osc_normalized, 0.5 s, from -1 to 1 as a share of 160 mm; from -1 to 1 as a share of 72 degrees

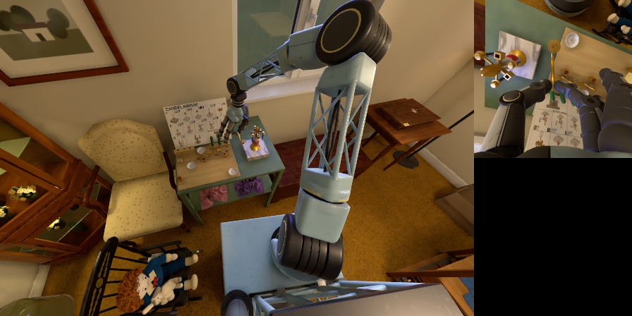R 698 103 1041, -6 3 -100, -40 92 5, 1, tips 0 -14 175, 30 94 176, 0 11 177, -30 95 176. Base. Head -7 54. Camera 12 194 1741, 58 -7 -81, -13 -99 0

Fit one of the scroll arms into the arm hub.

[-0.007, -0.706, 0.047, 0.000, 0.006, -0.193, 1.00, 0.000, 0.000, 0.000, 0.000, 0.000, 0.000, 0.000, 0.000, 0.000, 0.000, 0.000, 0.000, 0.000, 0.000, 0.000, 0.000, 0.000]
